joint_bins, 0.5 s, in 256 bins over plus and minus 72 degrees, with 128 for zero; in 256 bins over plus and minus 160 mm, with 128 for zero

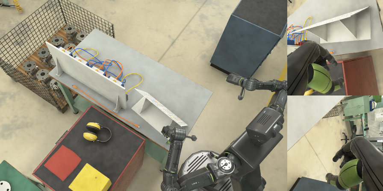R joints 40 76 -23 142 50 -93 17, 396 -351 1079, 20 -54 -82, 93 36 0, 17, tips 15 24 124, 15 70 125, 7 43 74, -10 40 66, -22 39 60. L joints 80 71 -46 121 93 -103 -3, 371 321 1138, -5 38 -92, -67 67 31, 18, tips 15 -24 124, 15 -70 125, 6 -44 74, -10 -40 66, -21 -39 59. Torso joints 444. Base. Camera 147 773 2550, 34 -34 -88, -66 -75 3

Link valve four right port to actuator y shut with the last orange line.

128 128 128 128 128 128 128 46 128 128 128 128 128 128 128 128 128 128 128 128 128 128 128 109 130 124 127 112 160 106 48 128 128 128 128 128 128 128 128 128 128 128 128 128 128 128 128 128 128 128
